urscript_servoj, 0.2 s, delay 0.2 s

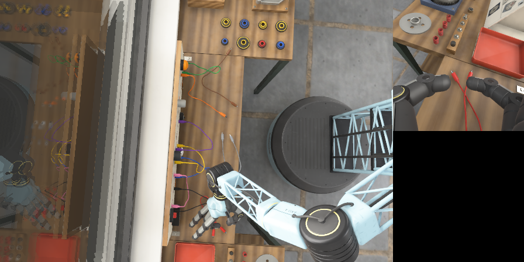R joints -39 82 -31 89 -73 -75 105, 666 382 99, -11 75 -65, 97 23 10, 24, tips 0 -24 157, 30 125 157, 0 23 160, -30 125 157. Torso joints 805. Base. Camera 792 120 1467, 0 -9 -100, -100 -3 1
servoj([-0.6736, 1.4263, -0.5467, 1.5545, -1.2758, -1.3109, 1.8411])
rq_move(215)
set_thumb([0.000, -0.024, 0.157])
set_index([0.030, 0.125, 0.157])
set_middle([0.000, 0.023, 0.160])
set_ring([-0.030, 0.125, 0.157])
set_torso([0.805])
set_base([0.000, 0.000, 0.0000])

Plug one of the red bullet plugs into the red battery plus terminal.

servoj([-0.6528, 1.5570, -0.5446, 1.3742, -1.3049, -1.3012, 1.8566])
set_thumb([0.000, -0.025, 0.157])
set_index([0.030, 0.125, 0.156])
set_torso([0.808])
